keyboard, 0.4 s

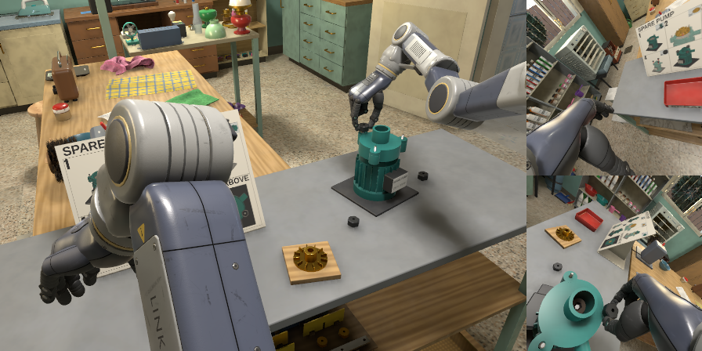R 247 485 1008, -1 100 1, -96 -1 -28, 11, tips 17 29 124, 15 64 125, 7 45 63, -10 42 56, -22 42 51. L -163 338 306, 0 100 0, 89 0 -45, 96, tips 15 12 123, 21 -106 124, 4 -106 125, -13 -107 122, -28 -104 102. Base. Camera 667, -2 53 85, 100 4 0

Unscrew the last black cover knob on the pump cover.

R> r2 e19 z6 thumb 0 -15 3 index -2 15 4 ring 0 -1 0
